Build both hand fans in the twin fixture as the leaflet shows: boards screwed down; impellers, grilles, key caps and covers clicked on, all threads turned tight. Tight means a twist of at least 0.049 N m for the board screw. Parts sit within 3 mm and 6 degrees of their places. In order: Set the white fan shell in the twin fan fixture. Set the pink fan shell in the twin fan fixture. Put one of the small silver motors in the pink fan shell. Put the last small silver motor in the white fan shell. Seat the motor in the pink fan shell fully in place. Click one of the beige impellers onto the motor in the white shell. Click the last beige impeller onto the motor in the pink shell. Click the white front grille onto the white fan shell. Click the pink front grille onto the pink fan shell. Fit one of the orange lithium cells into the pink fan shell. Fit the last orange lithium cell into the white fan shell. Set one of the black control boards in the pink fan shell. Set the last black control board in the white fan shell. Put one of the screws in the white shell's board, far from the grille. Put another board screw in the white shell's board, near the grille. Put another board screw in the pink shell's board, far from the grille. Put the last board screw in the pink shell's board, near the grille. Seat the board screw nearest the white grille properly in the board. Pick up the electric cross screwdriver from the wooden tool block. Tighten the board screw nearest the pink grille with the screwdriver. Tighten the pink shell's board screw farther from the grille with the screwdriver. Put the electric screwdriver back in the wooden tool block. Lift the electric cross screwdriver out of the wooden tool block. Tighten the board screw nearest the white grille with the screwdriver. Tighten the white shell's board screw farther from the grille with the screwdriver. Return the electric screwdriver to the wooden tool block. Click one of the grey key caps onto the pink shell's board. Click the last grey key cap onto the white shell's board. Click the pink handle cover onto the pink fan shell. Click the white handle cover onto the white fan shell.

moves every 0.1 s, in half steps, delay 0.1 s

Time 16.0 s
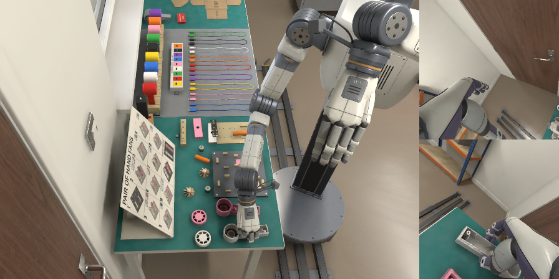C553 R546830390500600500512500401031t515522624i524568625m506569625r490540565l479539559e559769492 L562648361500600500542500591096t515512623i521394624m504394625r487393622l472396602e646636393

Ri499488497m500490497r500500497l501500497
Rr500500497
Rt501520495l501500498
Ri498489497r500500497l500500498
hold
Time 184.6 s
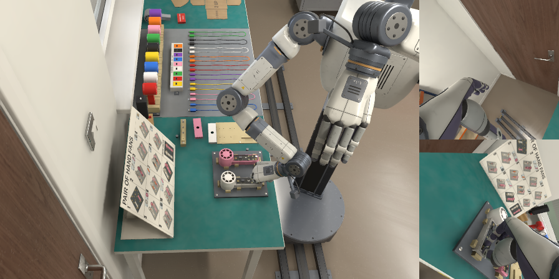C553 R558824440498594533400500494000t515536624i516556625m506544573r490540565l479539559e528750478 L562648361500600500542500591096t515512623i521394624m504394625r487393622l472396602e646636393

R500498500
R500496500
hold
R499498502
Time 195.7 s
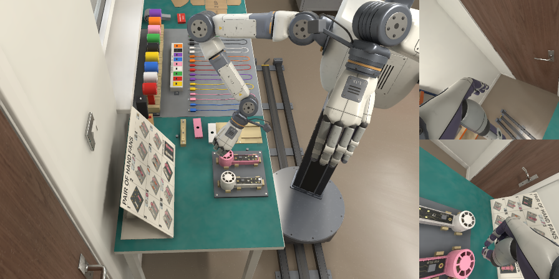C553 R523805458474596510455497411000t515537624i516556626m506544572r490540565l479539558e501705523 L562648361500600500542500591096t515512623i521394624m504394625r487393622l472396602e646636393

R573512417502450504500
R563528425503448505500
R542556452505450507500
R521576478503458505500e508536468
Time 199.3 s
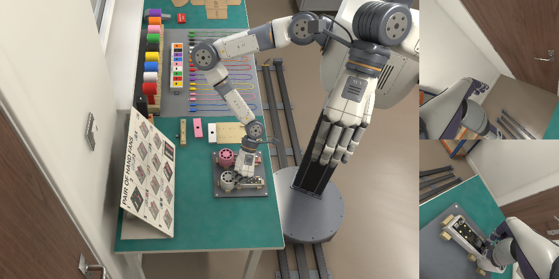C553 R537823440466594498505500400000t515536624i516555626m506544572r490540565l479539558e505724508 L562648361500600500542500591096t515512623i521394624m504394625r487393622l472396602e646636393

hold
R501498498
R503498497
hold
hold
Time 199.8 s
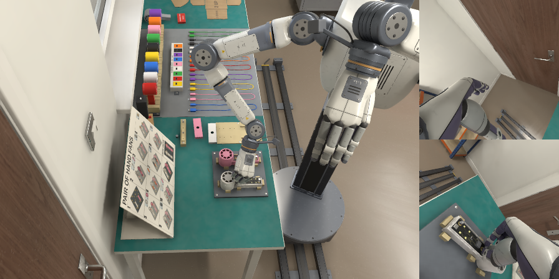C553 R538823440466594498505500400000t515536624i516555626m506544572r490540565l479539558e505724508 L562648361500600500542500591096t515512623i521394624m504394625r487393622l472396602e646636393

hold
hold
R497500500
hold
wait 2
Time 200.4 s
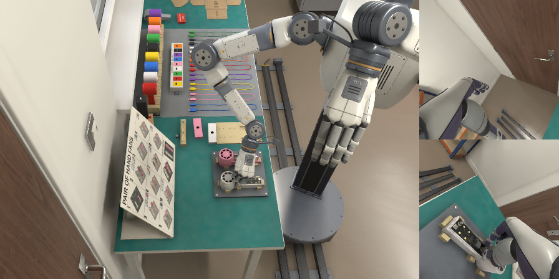C553 R537823440466594498505500400000t515536624i516555626m506544572r490540565l479539558e505724508 L562648361500600500542500591096t515512623i521394624m504394625r487393622l472396602e646636393

R500502500
hold
R502504501
R500504500
R500504500
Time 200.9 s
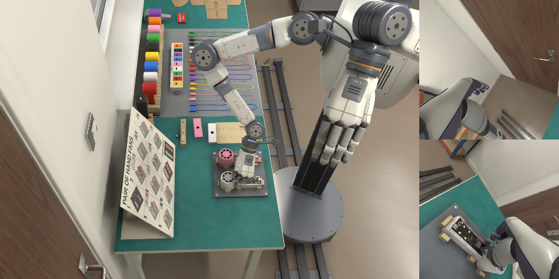C553 R537823440466594498505500400000t515536624i516555626m506544572r490540565l479539558e505724508 L562648361500600500542500591096t515512623i521394624m504394625r487393622l472396602e646636393

hold
hold
R500498500
R500496500
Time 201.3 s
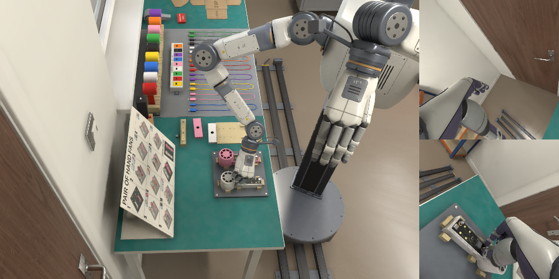C553 R537823440466594498505500400000t515537624i516555626m506544572r490540565l479539558e505724508 L562648361500600500542500591096t515512623i521394624m504394625r487393622l472396602e646636393

R499496502
hold
R499498502
hold
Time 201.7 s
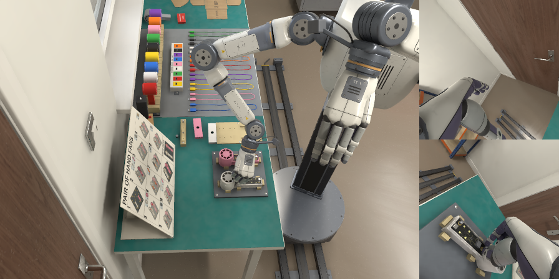C553 R537823440466594498505500400000t515537624i516556626m506544572r490540565l479539558e505724508 L562648361500600500542500591096t515512623i521394624m504394625r487393622l472396602e646636393

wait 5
R500500497
hold
hold
hold
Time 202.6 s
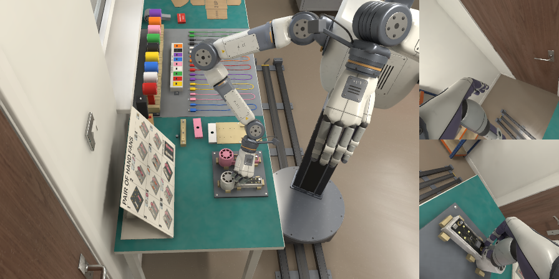C553 R537823440466594498505500400000t515537624i516556626m506544572r490540565l479539558e505724508 L562648361500600500542500591096t515512623i521394624m504394625r487393622l472396602e646636393

R500502500
R500504500
R500506500
R500504500
hold
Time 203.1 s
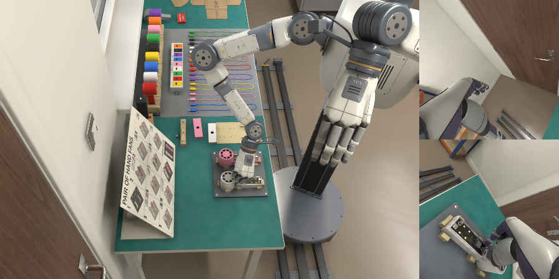C553 R537823440466594498505500400000t515537624i516555626m506544572r490540565l479539558e505724508 L562648361500600500542500591096t515512623i521394624m504394625r487393622l472396602e646636393

hold
R500504500
hold
hold
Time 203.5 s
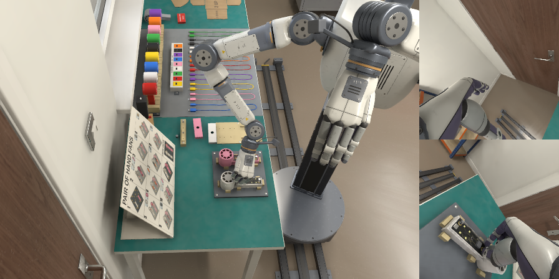C553 R537824439466594498505499400000t515537624i516555626m506544572r490540565l479539558e505724508 L562648361500600500542500591096t515512623i521394624m504394625r487393622l472396602e646636393

hold
R499500502
R499496502
hold
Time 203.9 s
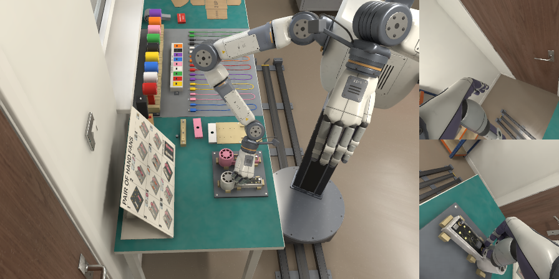C553 R537824439466594498505499400000t515537624i516555626m506544572r490540565l479539558e505724508 L562648361500600500542500591096t515512623i521394624m504394625r487393622l472396602e646636393

R500498500
hold
hold
hold
R501500498
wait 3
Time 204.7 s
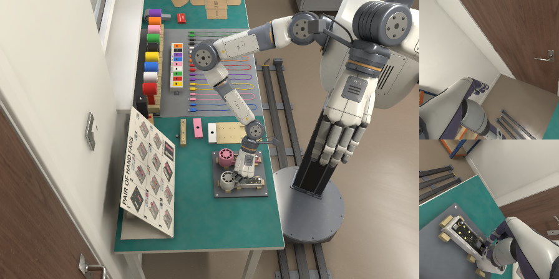C553 R537823440466594498505500400000t515537624i516555626m506544572r490540565l479539558e505724508 L562648361500600500542500591096t515512623i521394624m504394625r487393622l472396602e646636393

hold
R500502500
hold
R500504500
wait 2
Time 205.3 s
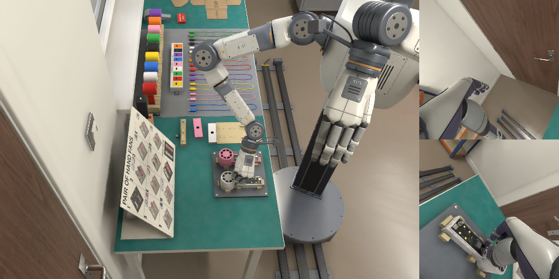C553 R537824439466594498505500400000t515537624i516555626m506544572r490540565l479539558e505724508 L562648361500600500542500591096t515512623i521394624m504394625r487393622l472396602e646636393

hold
R500502500
hold
R500504500
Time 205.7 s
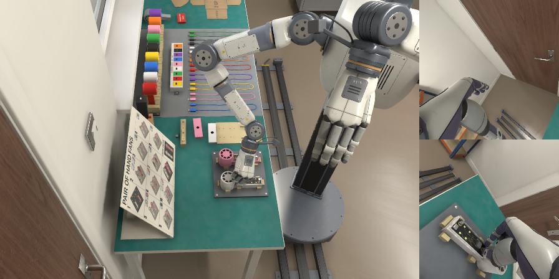C553 R537824439466594498505500400000t515537624i516555626m506544572r490540565l479539558e505724508 L562648361500600500542500591096t515512623i521394624m504394625r487393622l472396602e646636393

hold
hold
hold
R500500500
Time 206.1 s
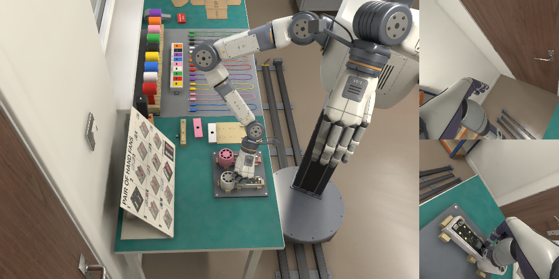C553 R537824439465594498505499400000t515537624i516555626m506544572r490540565l479539558e505725508 L562648362500600500542500591096t515512623i521394624m504394625r487393622l472396602e646636393

hold
hold
hold
Rt501501500i500499500
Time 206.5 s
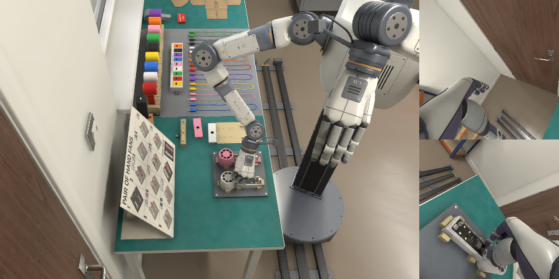C553 R537824439466594498505500400000t515537624i516555626m506544572r490540565l479539558e505724508 L562648361500600500542500591096t515512623i521394624m504394625r487393622l472396602e646636393

Rt500501500i500499500
Rt500498500i500502500
Rt500496500i500504500
Rt500496500i500505500
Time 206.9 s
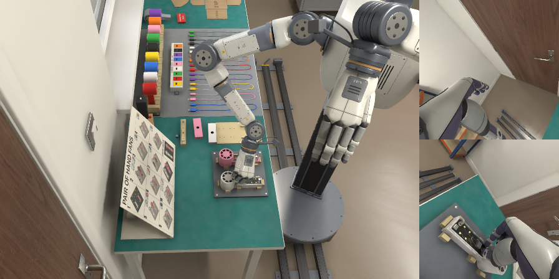C553 R537824439466594498505500400000t515535625i516556626m506544572r490540565l479539558e505724508 L562648361500600500542500591096t515512623i521394624m504394625r487393622l472396602e646636393

Ri499504500
Rt500500499i499503500
Rt500501500
Ri500502500
Ri500501500m500500501r500500501l500500501
R499498502
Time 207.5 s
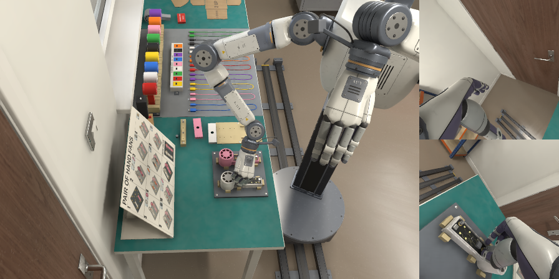C553 R537824439466594498505500400004t515533624i516561626m506544572r490540565l479539558e505724508 L562648361500600500542500591096t515512623i521394624m504394625r487393622l472396602e646636393

R499494502m500500502
R500494500m500500501
hold
hold
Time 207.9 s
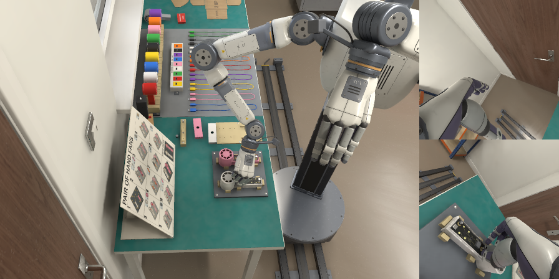C553 R537823440466594498505500400004t515533625i516561626m506544574r490540566l479539559e505724508 L562648361500600500542500591096t515512623i521394624m504394625r487393622l472396602e646636393

hold
R500482500
R500460500
R500430500
R499410502
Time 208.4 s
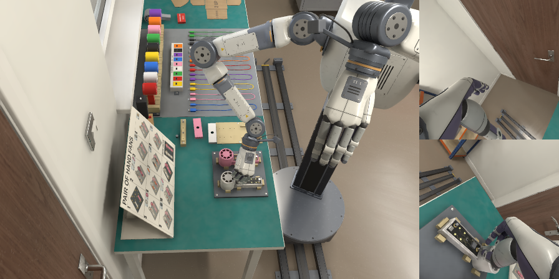C553 R537818439466594498505500400004t515533625i516561626m506544574r490540566l479539559e504722509 L561648361500600500542500591096t515512623i521394624m504394625r487393622l472396602e646636393

R499402502
R500404500
R500424500
R500446500
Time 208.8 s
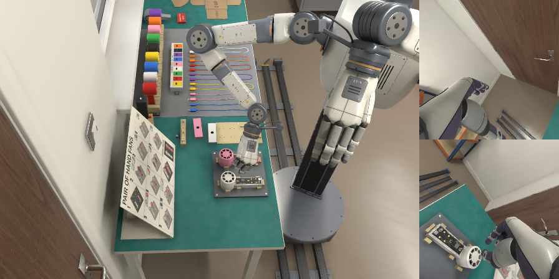C553 R537799440466594498505499400004t515533625i516561626m506544574r490540566l479539559e501712514 L562648361500600500542500591096t515512623i521394624m504394625r487393622l472396602e646636393

R500472500
hold
hold
hold
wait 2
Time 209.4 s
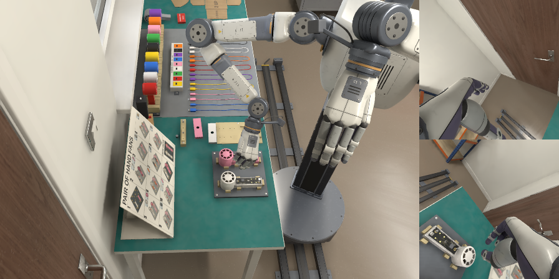C553 R537793440466594498505500400004t515533625i516561626m506544574r490540566l479539559e500708517 L562648361500600500542500591096t515512623i521394624m504394625r487393622l472396602e646636393

R501500498
R502500494498498499500
R503498487
R504496483497500497500
R507496475495500496500
R510494469494500498500e503518490
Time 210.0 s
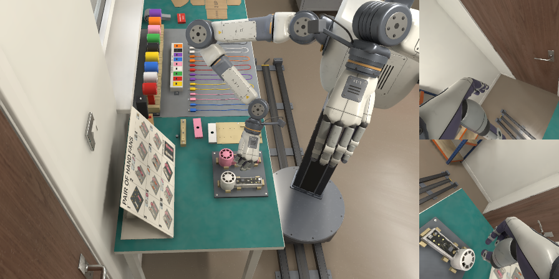C553 R538793438467594497505498400004t515533625i516561626m506544574r490540566l479539559e500708516 L562648361500600500542500591096t515512623i521394624m504394625r487393622l472396602e646636393

R512492463493502496500e505526491
R515492463494502495500e508530494
R514490457492502494500e510534490
R515488453491504492500e512536492
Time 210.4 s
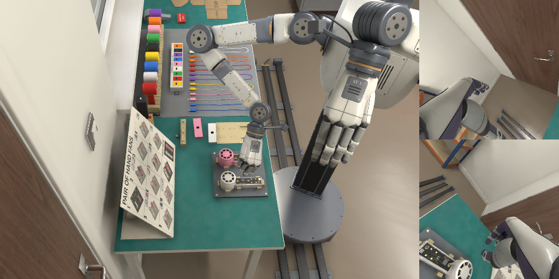C553 R540792431469595493504494400004t515533625i516561626m506544574r490540566l479539559e501713514 L562648361500600500542500591096t515512623i521394624m504394625r487393622l472396602e646636393

R515486450489506491500e513542493
R512484450489508491500e517544495
R510482449489510488500e521548496
R505480450489512488500e524548499
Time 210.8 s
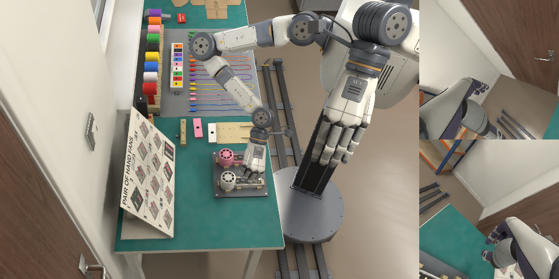C553 R544789421474596488500487401004t515533625i516561626m506544574r490540566l479539559e504721512 L562648361500600500542500591096t515512623i521394624m504394625r487393622l472396602e646636393

R500480453489514486500e529552506
R491480457489516486500e534552509
R483482463490518484500e537554515
R473484470490522484500e542554519
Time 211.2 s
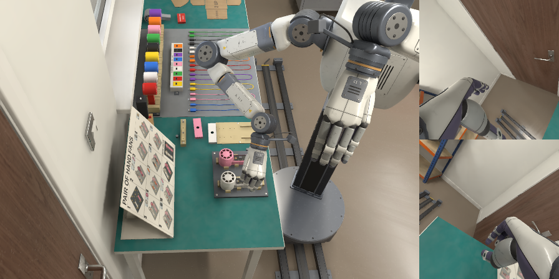C553 R544785411482597483489481402004t515533625i516561626m506544574r490540566l479539559e510731513 L562648361500600500542500591096t515512623i521394624m504394625r487393622l472396602e646636393

R462488480490526484500e547554525
R452492489493528484500e551550529
R442496502494532482500e556548533
R431502516495534483500e559546538
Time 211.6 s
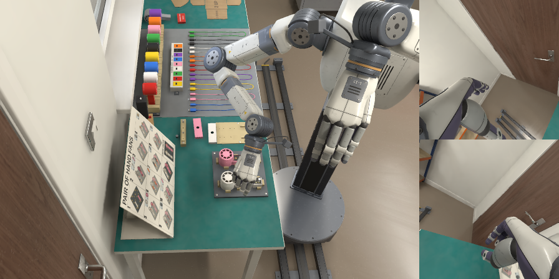C553 R537783406490597479471477407004t515533625i516561626m506544574r490540566l479539559e518741517 L562648361500600500542500591096t515512623i521394624m504394625r487393622l472396602e646636393

R423510531495536483500e563540543
R415516547497536485500e565536547
R411522564501538486500e566530549
R407526582503540487500e568524550
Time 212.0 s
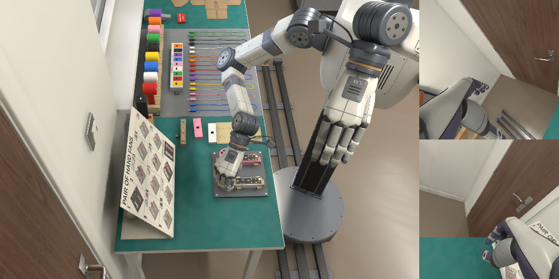C553 R523784412497597478447480418004t515533625i516561626m506544574r490540566l479539559e530749526 L562648361500600500542500591096t515512623i521394624m504394625r487393622l472396602e646636393

R409528596504540488500e569516551
R412532611504540488500e569512554
R415532627508540491500e568508553
R422532637508540494500e568502553
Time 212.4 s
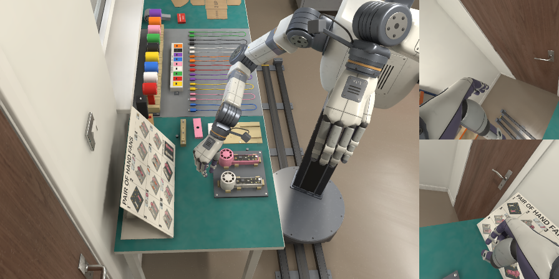C553 R505790430501598481425488435004t515533625i516561626m506544574r490540566l479539559e544753536 L562648361500600500542500591096t515512623i521394624m504394625r487393622l472396602e646636393

R428528645509540495500e566496549
R437524650509538495500e563490546
R446518652511536496500e560488544
R457512648510532498500e555486540
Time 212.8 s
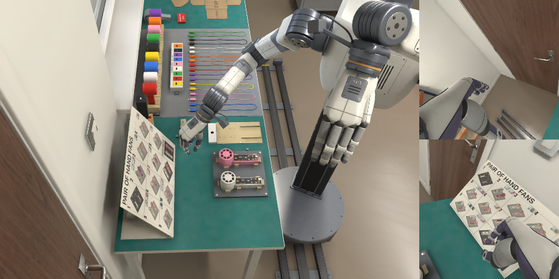C553 R490796459502599486410495457004t515533625i516561626m506544574r490540566l479539559e557752547 L562648361500600500542500591096t515512623i521394624m504394625r487393622l472396602e646636393

R465506644511530499500e551484536
R472502639511528499500e547482534
R480498629511526499500e543482530
R487496614510522500500e537482525
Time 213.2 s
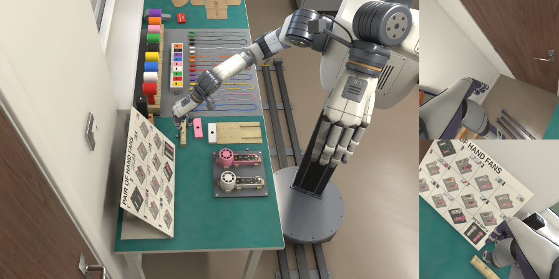C553 R482797489501600492403499477004t515533625i516561626m506544574r490540566l479539559e567749555 L562648361500600500542500591096t515512623i521394624m504394625r487393622l472396602e646636393

R490492600509520502500e534484522
R493492585507516501500e527486517
R496492569506512499500e521488512
R498494550504508501500
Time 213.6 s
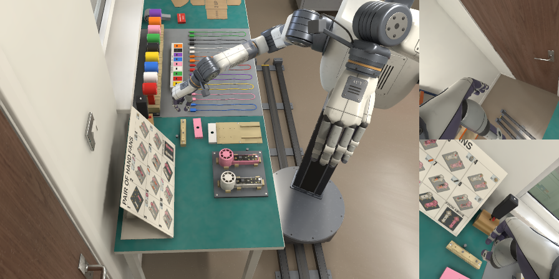C553 R480796510500600498400500491004t515533625i516561626m506544574r490540566l479539559e574745559 L562648361500600500542500591096t515512623i521394624m504394625r487393622l472396602e646636393

R499496530
R500498513502502501500
hold
hold
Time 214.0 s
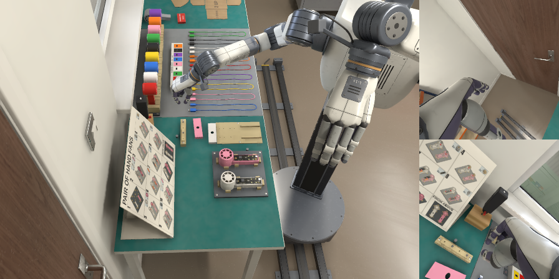C553 R480795517500600500400500495004t515533625i516561626m506544574r490540566l479539559e576744561 L562648362500600500542500591096t515512623i521394624m504394625r487393622l472396602e646636393

R500516497507500501500t501498500i500501500
R500536497514500501500
R501562496523502503500t500498500
R501580496529502506500
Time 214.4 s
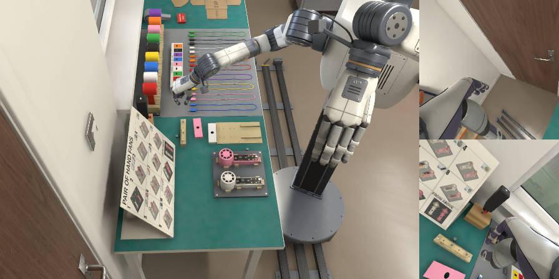C553 R480798517499600504400499495006t515532625i516561626m506544574r490540566l479539559e576745559 L562648361500600500542500591096t515512623i521394624m504394625r487393622l472396602e646636393

R501590493535500508500
R501586493533498507500
R504570493527500504500
R501548496520500504500
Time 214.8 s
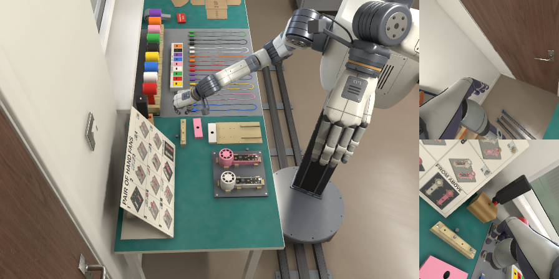C553 R480815517495597525400496495007t515531625i516562626m506544574r490540566l479539559e577754549 L562648361500600500542500591096t515512623i521394624m504394625r487393622l472396602e646636393

R501524498
R500510500
hold
hold
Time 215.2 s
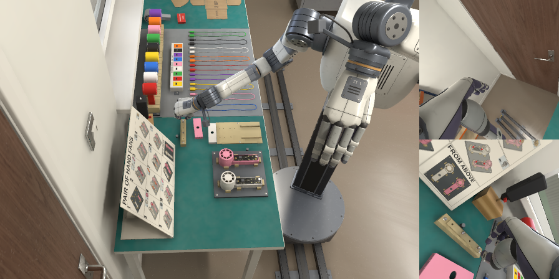C553 R480821517494594534400495494007t515531625i516562626m506544574r490540566l479539559e577758544 L562648361500600500542500591096t515512623i521394624m504394625r487393622l472396602e646636393

hold
R499516502
R500530503500500503500e498504496
R502534501e498506493
R499526502e499506494
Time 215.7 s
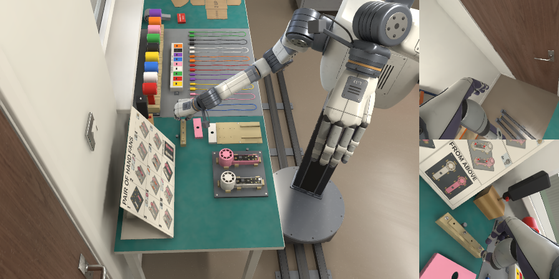C553 R480824517493594534400495494007t515531625i516562626m506544574r490540566l479539559e576758544 L562648361500600500542500591096t515512623i521394624m504394625r487393622l472396602e646636393

Re499504494
R500506500
hold
hold
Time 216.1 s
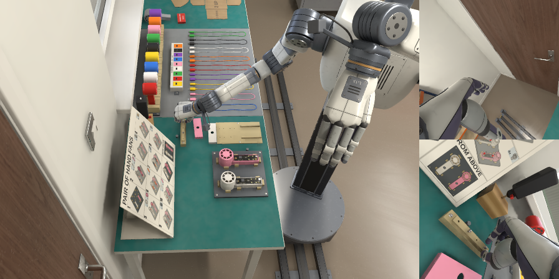C553 R480828517493594534400494494007t515531625i516562626m506544574r490540566l479539559e576759543 L562648361500600500542500591096t515512623i521394624m504394625r487393622l472396602e646636393

hold
Rt500506500i500495500
hold
Rt500506500i500494500
Ri501494500
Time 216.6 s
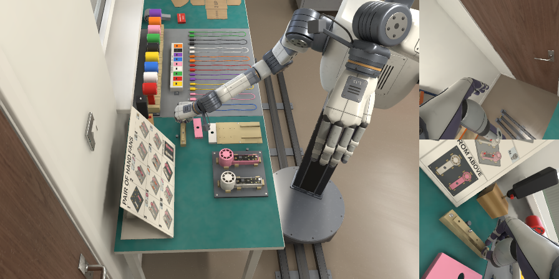C553 R480828517493594534400494494000t515535625i516558626m506544574r490540566l479539559e576759543 L562648361500600500542500591096t515512623i521394624m504394625r487393622l472396602e646636393

Rt500500499i501494500
Rt500502499i500498499
Ri500499499m500500499r500500499l500500499
Ri500500499
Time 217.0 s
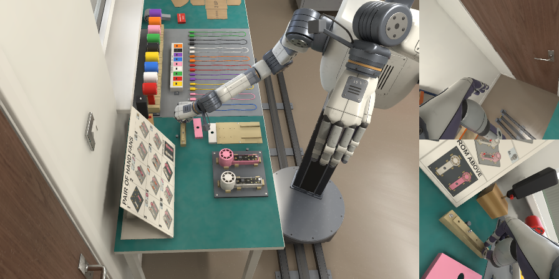C553 R480827517492594534400494494000t515535624i516554626m506544574r490540566l479539559e576759543 L562648361500600500542500591096t515512623i521394624m504394625r487393622l472396602e646636393

R502500501i500500499
Ri500501499m500500499
Ri500501499
R500500500
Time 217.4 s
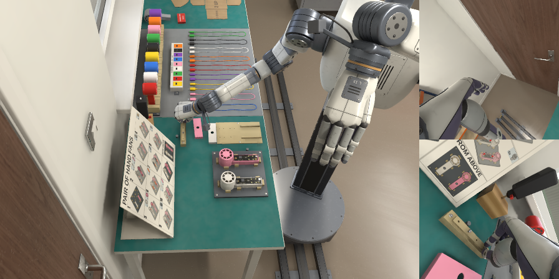C553 R480827517492594534400494494000t515535625i516554626m506544573r490540565l478539558e576759543 L562648361500600500542500591096t515512623i521394624m504394625r487393622l472396602e646636393

hold
R500498500
hold
R500496500
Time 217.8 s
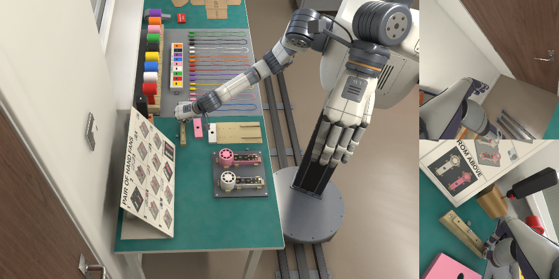C553 R480827517493594534400494494000t515535625i516554626m506544573r490540565l478539558e576759543 L562648361500600500542500591096t515512623i521394624m504394625r487393622l472396602e646636393

R500494500
R500490500
R500490500
R500492500
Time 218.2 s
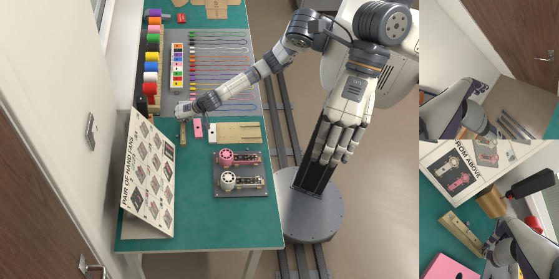C553 R480826517493594534400494495000t514535625i516553626m506544573r490540565l478539558e576758543 L562648361500600500542500591096t515512623i521394624m504394625r487393622l472396602e646636393

hold
hold
hold
R512492492t500505499i500499499
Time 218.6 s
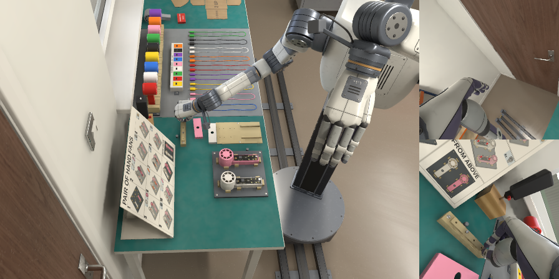C553 R480825517493594534400494494000t515537624i517551625m506544573r490540565l478539558e576758544 L562648361500600500542500591096t515512623i521394624m504394625r487393622l472396602e646636393

R527486483t500505500i500499500r500501499
R552482465501500498500t500505500e520490516
R573484451500500497500t501505500e517482527
R586484441e517480527
